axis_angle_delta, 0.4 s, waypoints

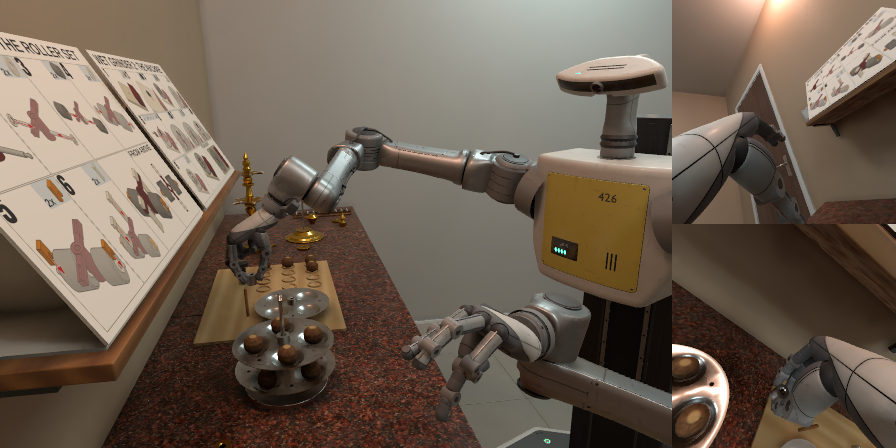R 738 -361 181, 0 0 -100, 91 -42 0, 14, tips 16 33 134, 26 64 136, 6 63 135, -11 47 60. L 722 213 237, 89 2 -46, -44 -23 -87, 104, tips 9 10 133, 25 -111 135, 7 -113 136, -11 -44 71. Base. Camera 1027 575 558, -46 -85 -27, -87 49 -5

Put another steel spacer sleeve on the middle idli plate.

right position: -0.3 11.2 5.6; rotation: 0.00 0.02 1.00 16.1; gripper: 0.0; thumb: 0.1 1.3 -0.4; index: -0.1 -0.7 -0.2; middle: 0.0 -0.5 -0.2; ring: 0.0 0.0 0.0
left position: 0.0 0.0 0.0; thumb: 0.0 0.0 0.0; index: 0.1 -0.2 -0.1; middle: 0.0 0.1 0.0; ring: 0.0 0.0 0.0
base: 0.0 0.0 0.0
